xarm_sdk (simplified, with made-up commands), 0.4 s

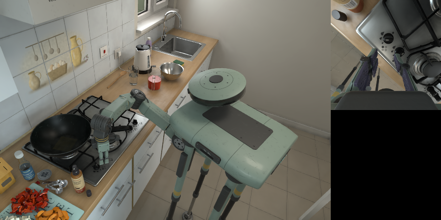R 416 411 1004, 5 3 -100, 94 -35 4, 40. Base. Camera -252 749 1934, 50 -59 -63, -70 -71 10
arm.set_servo_cartesian([416.3, 411.1, 1004.2, 177.8, -2.4, 69.5])
arm.set_gripper_position(283)
base.move(0.0, 0.0, 0.0)

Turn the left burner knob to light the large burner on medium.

arm.set_servo_cartesian([397.7, 383.2, 1028.4, 177.9, -2.1, 69.5])
base.move(0.1, -0.1, 0.0)
